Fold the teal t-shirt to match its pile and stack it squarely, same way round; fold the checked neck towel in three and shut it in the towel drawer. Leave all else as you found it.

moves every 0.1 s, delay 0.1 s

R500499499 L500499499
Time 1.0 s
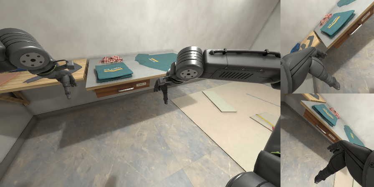C535 R525566339500600500468500595080t513490603i518589604m503590605r489590602l476588586e605524292 L428556335500600500532500405081t513510603i518411604m503410605r489410602l476412586e396514247 E481535

R500498499 L500498499
R500495499e499496501 L500495499e500496501
R500491499e499491501 L500491499e500492501
R500485499e499485501 L500485499e500486501
R500480499e499479501 L500480499e500480501
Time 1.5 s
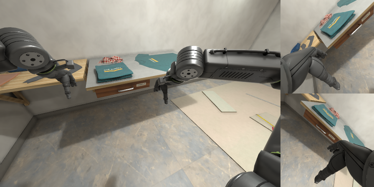C535 R525565338500600500468500595080t513490603i518589604m503590605r489590602l476588586e605524292 L428556335500600500532500405081t513510603i518411604m503410605r489410602l476412586e396514247 E481535

R500474499e499474501 L500475499e500475501
R500469499e499471500 L500470499e500471501
R500465499e499469500 L500465499e501470500
R500465499e499469500 L500465499e501470500
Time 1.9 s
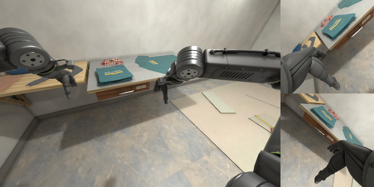C535 R525565339500600500468500595080t513490603i518589604m503590605r489590602l476588586e605524292 L428556335500600500532500405081t513510603i518411604m503410605r489410602l476412586e396514247 E481535

R500466499e499469500 L500466499e501470500
R500468499e499470500 L500468499e500471501
R500470499e499470501 L500469499e500471501
R500470499e499470501 L500470499e500471501
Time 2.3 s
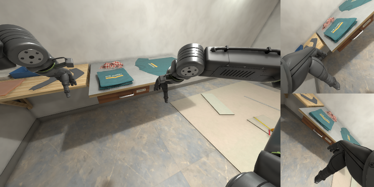C535 R526564339500600500468500595080t513490603i518589604m503590605r489590602l476588586e605523292 L428554335500600500532500405081t513510603i518411604m503410605r489410602l476412586e396512247 E481535

R500470499e499470501 L500470498e500471500
R500471499e499471501 L500471498e500471500
R500472498e499471501 L500472498e500472501
R500471498e499471501 L500471499e500471501
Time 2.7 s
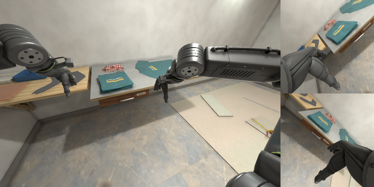C535 R526564339500600500468500595080t513490603i518589604m503590605r489590602l476588586e605524292 L428554335500600500532500405081t513510603i518411604m503410605r489410602l476412586e396513247 E481535

R500469499e499470501 L500469499e500471501
R500469499e499470501 L500470499e500471501
R500469499e499470501 L500469499e500471501
R500471499e499470501 L500471499e500471501
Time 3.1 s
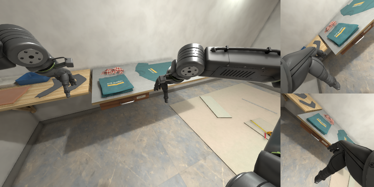C535 R526564338500600500468500595080t513490603i518589604m503590605r489590602l476588586e605523292 L428554335500600500532500405081t513510603i518411604m503410605r489410602l476412586e396512247 E481535

R500470499e499470501 L500470499e500470501
R500470499e499469501 L500470499e500470501
R500469499e499469501 L500469499e500470501
R500468498e499469500 L500468499e501470501
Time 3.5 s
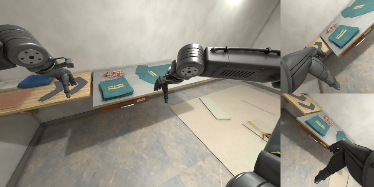C535 R526564338500600500468500595080t513490603i518589604m503590605r489590602l476588586e605523292 L428554335500600500532500405081t513510603i518411604m503410605r489410602l476412586e396512247 E481535

R499470498e499470501 L499470498e500471500
R499470499e499470501 L499470498e500471500
R500470499e499470501 L500470498e500471501
R500470499e499470501 L500470499e500471501
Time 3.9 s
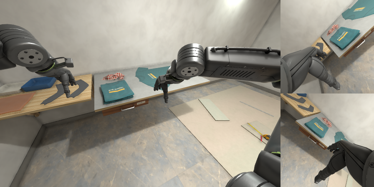C535 R525564338500600500468500595080t513490603i518589604m503590605r489590602l476588586e605524292 L428554335500600500532500405081t513510603i518411604m503410605r489410602l476412586e396513247 E481535

R500470499e499470500 L500470499e501471501
R500471498e499471501 L500471499e501472501
R500471499e499471501 L500471499e501472501
R500472499e500472501 L500473499e500472501
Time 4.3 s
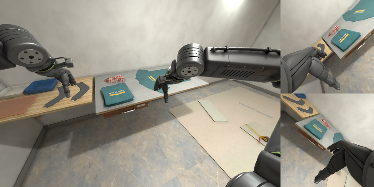C535 R525564338500600500468500595080t513490603i518589604m503590605r489590602l476588586e605524292 L428554335500600500532500405081t513510603i518411604m503410605r489410602l476412586e396513247 E481535

R500476499e500473501 L500476499e499473501
R500481498e500476502 L500481498e499477501
R500486498e500483501 L500486498e499483501
hold
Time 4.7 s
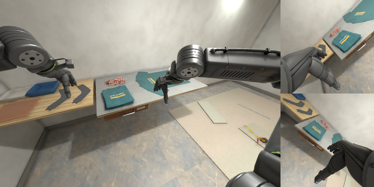C535 R525565338500600500468500595080t513490603i518589604m503590605r489590602l476588586e605524292 L428555335500600500532500405081t513510603i518411604m503410605r489410602l476412586e396513247 E481535

hold
hold
R500498499 L500498499
hold
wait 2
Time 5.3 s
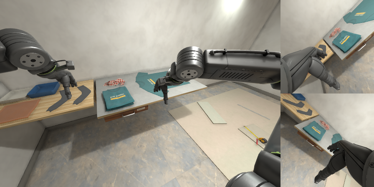C535 R526566338500600500468500595080t513490603i518589604m503590605r489590602l476588586e605525292 L428556335500600500532500405081t513510603i518411604m503410605r489410602l476412586e396514247 E481535

hold
B501498500
B504495500
B507490500
B510486500
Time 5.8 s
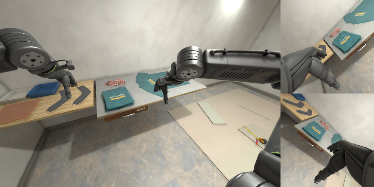C535 R526565339500600500468500595080t513490603i518589604m503590605r489590602l476588586e606525292 L428556335500600500532500405081t513510603i518411604m503410605r489410602l476412586e396514248 E481535

B513481501
L502499500 B516477501
B519473501
B522470500
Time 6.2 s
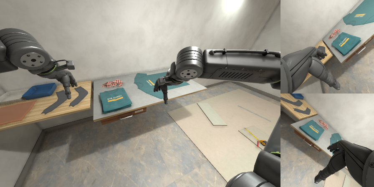C535 R526566339500600500468500595080t513490603i518589604m503590605r489590602l476588586e605524291 L428556335500600500532500405081t513510603i518411604m503410605r489410602l476412586e395514246 E481535

B525466501
B527462501
B529459501
B531456501
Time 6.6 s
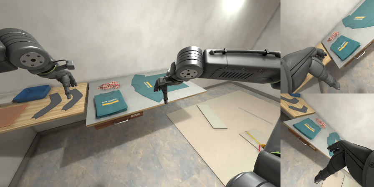C535 R526565339500600500468500595080t513490603i518589604m503590605r489590602l476588586e606524292 L428556335500600500532500405081t513510603i518411604m503410605r489410602l476412586e397514248 E481535

B534453501
B536449501
B538447501
B539444501
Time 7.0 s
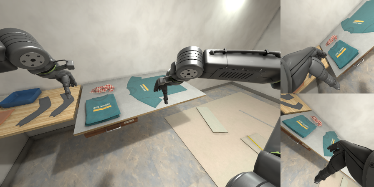C535 R526565339500600500468500595080t513490603i518589604m503590605r489590602l476588586e604524289 L428556335500600500532500405081t513510603i518411604m503410605r489410602l476412586e394514245 E481535

B541443501
B542441502
B544439502
B544438502
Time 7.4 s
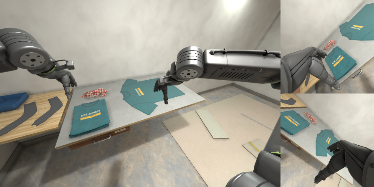C535 R525565338500600500468500595080t513490603i518589604m503590605r489590602l476588586e603524289 L428556335500600500532500405081t513510603i518411604m503410605r489410602l476412586e394514244 E481535

B545437501
B545436501
B546436501
B546436502
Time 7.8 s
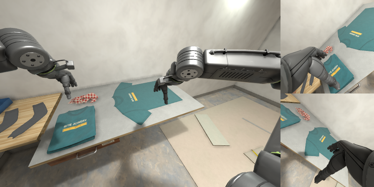C535 R526565338500600500468500595080t513490603i518589604m503590605r489590602l476588586e606524292 L428556335500600500532500405081t513510603i518411604m503410605r489410602l476412586e396514247 E481535

B545436502
B545436502
B544438501
B544439501
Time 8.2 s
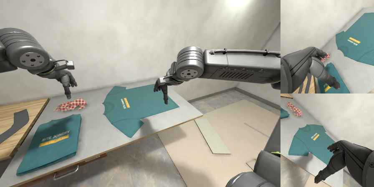C535 R526565338500600500468500595080t513490603i518589604m503590605r489590602l476588586e603524288 L428556335500600500532500405081t513510603i518411604m503410605r489410602l476412586e394514244 E481535

B543440501
B542441502
B540444502
B538446501
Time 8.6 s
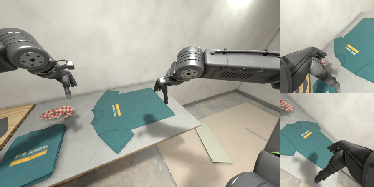C535 R526566338500600500468500595080t513490603i518589604m503590605r489590602l476588586e603524288 L428556335500600500532500405081t513510603i518411604m503410605r489410602l476412586e394514244 E481535

B537448501
B535451501
B533454501
B531457501
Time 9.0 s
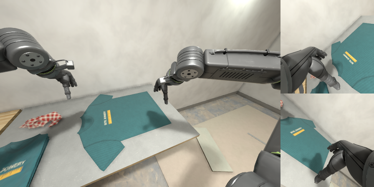C535 R525566338500600500468500595080t513490603i518589604m503590605r489590602l476588586e603524289 L428556335500600500532500405081t513510603i518411604m503410605r489410602l476412586e394513244 E481535

B528460501
B526464501
B523468501
B520471501
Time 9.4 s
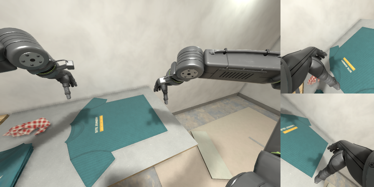C535 R525566338500600500468500595080t513490603i518589604m503590605r489590602l476588586e604524289 L428556335500600500532500405081t513510603i518411604m503410605r489410602l476412586e394513245 E481535

B517475500
B515479500
B512484500
B508488501
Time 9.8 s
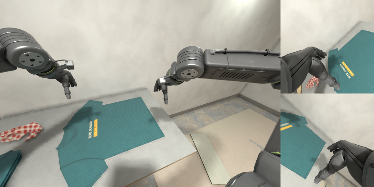C535 R525566338500600500468500595080t513490603i518589604m503590605r489590602l476588586e604524290 L428556335500600500532500405081t513510603i518411604m503410605r489410602l476412586e395513246 E481535

B505493501
hold
hold
hold
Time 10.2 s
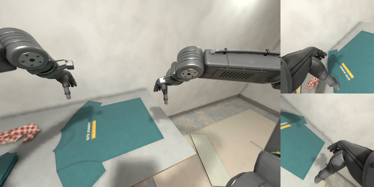C535 R525565338500600500468500595080t513490603i518589604m503590605r489590602l476588586e605524291 L428556335500600500532500405081t513510603i518411604m503410605r489410602l476412586e396514247 E481535

hold
hold
E501501
E516514
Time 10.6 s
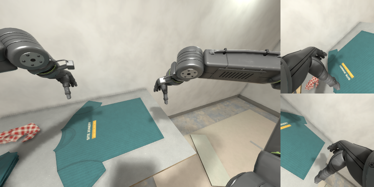C535 R526566338500600500468500595080t513490603i518589604m503590605r489590602l476588586e605524292 L428556335500600500532500405081t513510603i518411604m503410605r489410602l476412586e396514247 E481535

E541537
E565559
E573566
E558552
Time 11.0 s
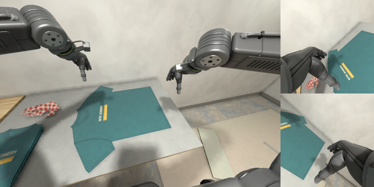C544 R543562334500600500484500599080t513490603i518589604m503590605r489590602l476588586e615521275 L447553347500600500516500401081t513510603i518411604m503410605r489410602l476412586e401510266 E491544

hold
hold
hold
hold
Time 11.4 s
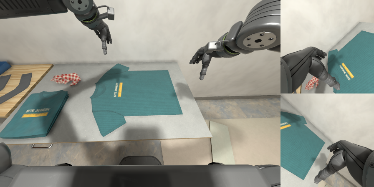C552 R559560328500600500499500600080t513490603i518589604m503590605r489590602l476588586e620519259 L466550356500600500500500400081t513510603i518411604m503410605r489410602l476412586e407508283 E500552

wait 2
R502504504t500501500i500499500m500499500r500499500l500499500e501505505 L490506497t500499500i500501500m500501500r500501500l500501500
R504510509t500506501i500494501m500493500r500493500l500495503e502511509 L479514496t500494501i500506501m500507500r500507500l500505503
R507519517t500509501i500489501m500488500r500488500l500492504 L463526494t500491501i500511501m500512500r500512500l500508504
R509527523500499500500t500508501i500493501m500488500r500489500 L451536492500499500500t500492501i500507501m500512500r500511500
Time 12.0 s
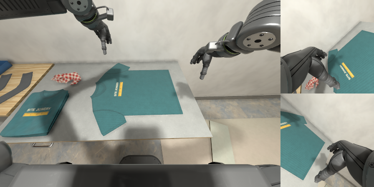C552 R560561329500600500500500600080t513492604i518586605m503587605r489587602l476586587e620520259 L464551356500600500500500400081t513508604i518414605m503413605r490412602l476414587e406509283 E500552

R510533526t500506500i500495500m500495500r500495500e501518516 L445543491t500494500i500505500m500505500r500505500
R511536527t500505500i500496500m500497500r500497500l500498501e501520517 L444547491500499500500t500495500i500504500m500503500r500503500l500502501
R511539526t500508501m500498500l500498501e503525517 L447548491t500492501i500504500m500502500l500502501
R512540524t500502500i500499500m500499500r500499500 L450549491500499500500t500498500i500501500m500501500e467540480
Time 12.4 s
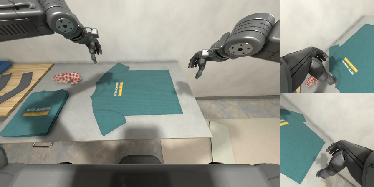C552 R563568336500600499499501600064t513500605i518578606m503577605r490577602l476580590e621525264 L451562354500600500501500400065t513500605i518422606m503423605r490422602l476420590e394518277 E500552

R511543522501499500500 L454551492
R510544521e499521515 L457551492
R508546519e499522515 L460552493500499500500e480539483
R508547517 L464553493
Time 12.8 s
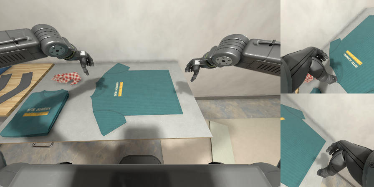C552 R567583345500600500498500600059t513504605i518576606m503576605r490576602l476578591e621532268 L434580351500600500502500400060t513496605i518424606m503424605r490424602l477422591e384530270 E500552

R507548515 L468555494
R506550513 L472555495e491530491
R505551510e496520514 L477556495
R504552508e496525514 L481556496
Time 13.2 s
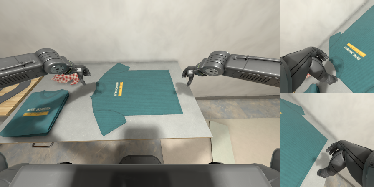C552 R569598350500600500498500600060t513503605i518576606m503576605r490576602l476578591e621538273 L423597350500600500502500400060t513497605i518424606m503424605r490424602l477422591e379540265 E500552

R503552505e495525514 L486556497
R502553503e494523514 L491557497e502519508
R502555501e493522514 L495558498e504522512
R501557500e492524515 L497560498
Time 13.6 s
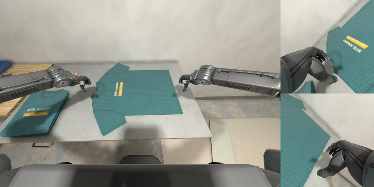C552 R570615353500600500498500600060t513503605i518576606m503576605r490576602l476578591e619545277 L418615349500600500502500400060t513497605i518424606m503424605r490424602l477422591e379547265 E500552

R500560499e490526516 L499561498e505515511
R500561499 L500562498e511523520
R500555498500499500500 L501555498
R500545498 L501544499
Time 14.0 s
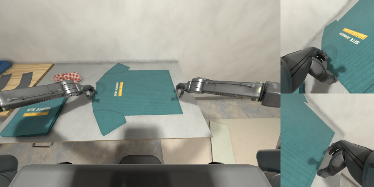C552 R570634353500600500498500600060t513503605i518576606m503576605r490576602l476578591e616553282 L417634349500600500502500400060t513497605i518424606m503424605r490424602l477422591e381553270 E500552

R500528498 L501527499
hold
hold
hold
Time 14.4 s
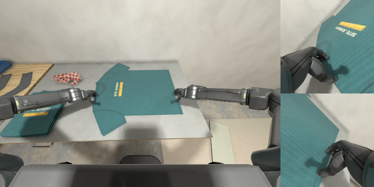C552 R570645353500600500497500600060t513503605i518576606m503576605r490576602l476578591e614559284 L417645349500600500502500400060t513497605i518424606m503424605r490424602l477422591e383559273 E500552

R501500499 L500500499
hold
R500500499
R499503498 L501503497
R498507496 L501507495500499500500
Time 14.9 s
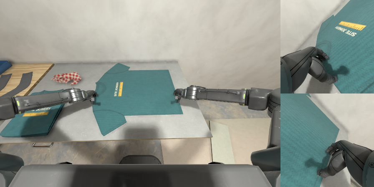C552 R570646353500600500497500600060t513503605i518576606m503576605r490576602l476578591e614559284 L417646349500600500502500400060t513497605i518424606m503424605r490424602l477422591e383559273 E500552

R498510496 L501510495
R499511496 L501511496
R500512497 L501512497
R500512498 L501512498
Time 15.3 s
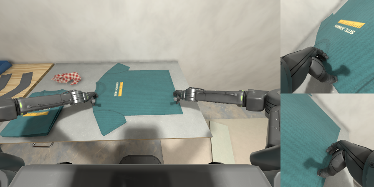C552 R569649352500600500497500600060t513503605i518576606m503576605r490576602l476578591e614561284 L417649348500600500503500400060t513497605i518424606m503424605r490424602l477422591e383560274 E500552

R500509498
L500505499
hold
Ri500499500 L500503499i500501500
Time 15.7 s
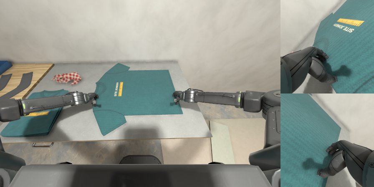C552 R569651353500600500497500600060t513504604i518576605m503576605r490576602l476578591e613563285 L418651348500600501503501400060t513497604i518424605m503424605r490424602l477422591e384562275 E500552

Rt500499500
hold
Rt500503500i500497500m500497501r500497500l501497501 Lt500497500i500502500m500503501r500503500l500503501
R500502499t500505500i500495500m500495500r500495500l501495501 L500502499t500495500i500505500m500505501r500505500l500505501
R500501499r500495500 Lr500505500
Rt500505500i500495500m500495500r500495500l500495500 L500501499t500495500i500505500m500505500r500505500l500505500
Rt500505500i500495500m500495500r500495500l499496500 Lt500495500i500505500m500505500r500505500l500505500
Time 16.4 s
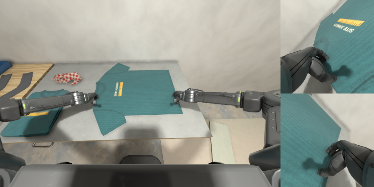C552 R569651353500600500497500600055t512505604i517573605m503573605r490572602l477573592e613563285 L418651348500600501503501400055t513494604i517427605m503426605r490428602l477427592e384562275 E500552

Rt500505500i500495500m500495500r500495500l499496500 Lt500495500i500505500m500505500r500505500l500505500
Rt500505500i500495500m500495500r500495500l500496500 Lt500495500i500505500m500505500r500505500l500505500
Rt500505500i500495500m500495500r500495500l500496500 Lt500495500i500505500m500505500r500505500l500505500
Rt500505500i500495500r500495500l500496500 Lt500495500i500505500m500505500r500505500l500505500
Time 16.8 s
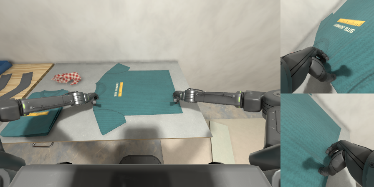C552 R569651352500600500497500600048t512509604i517570605m503569605r490566602l477568592e613563285 L418651348500600500503500400048t513491604i517431605m503430605r490434602l477433592e384562274 E500552

Rt500505500i500495500m500496500r500495500l500496500 Li500505500m500505500r500505500l500505500
Ri500495500m500496500r500495500l500496500 Lt500496500i500505500m500505500r500505500l500505500
Rt500505500i500495500m500496500r500495500l500496500 Lt500495500i500505500m500505500r500505500l500505500
Ri500495500m500496500r500495500l500495500 Li500505500m500505500r500505500l500505500
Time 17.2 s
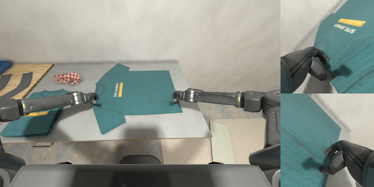C552 R569651352500600500497500600038t512513604i517565605m503564605r490559602l477562592e613563285 L418651348500600500503500400038t513487604i518436605m503436605r490441602l477440592e384562274 E500552

Rt500505500i500495500m500496500r500495500l500495500 Lt500495500i500505500m500505500r500505500l500505500
Rt500505500i500495500m500496500r500495500l500495500 Lt499495500i500506500m500505500r500505500l500505500
Rt500505500i500494500m500496500r500495500l500494500 Lt499495500i500506500m500505500r500505500l500506500
Rt500505500i500494500m500496500r500495500l500494500 Lt500495500i500506500m500505500r500505500l500506500
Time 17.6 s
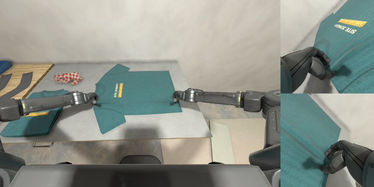C552 R569650352500600500497500600030t513517605i517560606m503560605r490553602l476556592e613563285 L418651348500600500503500400029t513482605i518441606m503441605r490447602l477446592e384562275 E500552

Rt500506500i500494500m500496500r500495500l500494500 Lt500494500i500507500m500505500r500505500l500506500
Rt500506500i500493500m500495501r500494500l501494500 Lt500494500i500507500m500505500r500506500l500506500
Rt500507499i500493499m500495500r500494500l501494500 Lt500493499i500507499m500505500r500506500l500506500
Rt500507500i500492500m500495500r500494500l500494500 Lt499493499i500508499m500505500r500506500l501506500
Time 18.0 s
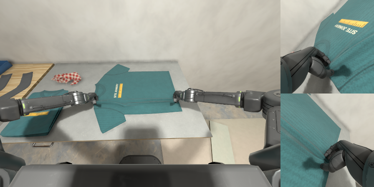C552 R569650353500600500497500600021t513521605i518555606m503555605r490547603l476549592e613563285 L418651348501600500503500400018t513478605i518447606m503447605r490453603l476454592e384562275 E500552

Rt500507499i500493499m500494499r500494500l500494500 Lt499494500i500507500m500505500r500506499
Rt500506500i500493499m500495500r500495499l500495500 L500502498t499495500i500506500m500505500r500505499
Rt500507499i500492499m500495500 Lt499494500i500508498m500505500
Rt500507499m500495500 Lt499492499i500509497m500505500
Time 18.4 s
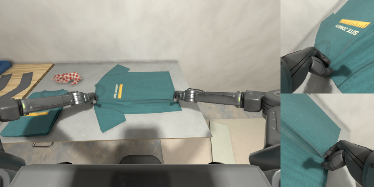C552 R569650353500600500497500600009t513526605i518548606m503548605r489540603l476541592e613563285 L418651348501600500503500400008t513473605i518453607m503453605r489460602l477460592e384562275 E500552

Rt500503499i500493499m500494500 Lt500494499i500504499m500505500
Ri500498499m500494500 Lt500496499m500506500
Rm500493499 Lt500489497i499505498m500502498r500501500
Rt500511497i499493497m500497498 Lt502476491i498512495m500505496
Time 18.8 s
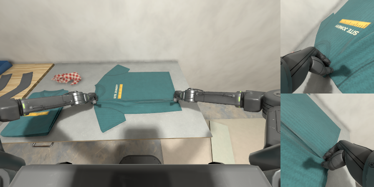C552 R569650353500600500497500600005t513526605i518544606m503543606r489538602l477540592e613563285 L418651348500600500503500400004t513473606i518456606m503457606r489461602l477460592e383562275 E500552

Rt502524492i499487495m501495497 Lt504465483i498519491m501508495
Rt504535484i498482491m501493495 Lt505462480i498521490m501510495
Rt505537481i496481490m501492495
Rm501491495
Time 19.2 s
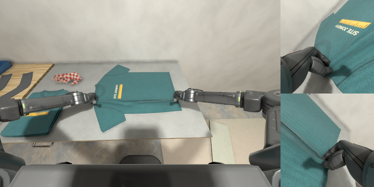C552 R569650353500600500497500600000t512528605i520540605m503541605r490538602l477540592e613563285 L418651348500600500503500400001t513470605i517456606m504458605r489461603l477460592e383562275 E500552

Rm501490495
hold
R501501499t505535481 L499502500
R501497499 L499498499
R501492498 L499492498
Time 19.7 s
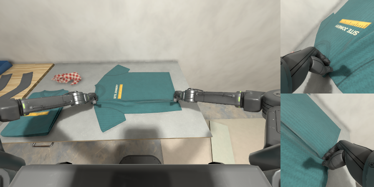C552 R569650353500600500497500600000t512530605i518541605m503542605r490538602l477540592e613563285 L418651348501600500503500400001t513470605i518456606m502458605r489461603l477460592e383562275 E500552

R501484497t506535481 L499483497i498522489
R501475496i496480489e506486495 L499474497
R502470496501500500500e507482494 L499469497
R502468498m502489494 L499467498501500500500e494486491
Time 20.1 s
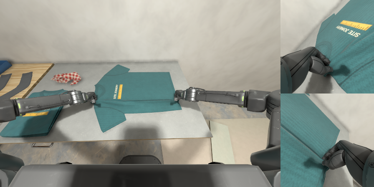C552 R570647351500600500497500600000t512531604i519541605m503542606r490538602l477540592e615560283 L417647347500600500503500400001t513470605i518456606m502457606r489460603l477460592e382560272 E500552

R502468499502500500500 L499467499502500500500e494485491
R501468500503500500500t505534481 L499467500503500500500
R501468501505500500500 L499468500505500501500
R501468501505500500500 L499468500506500501500
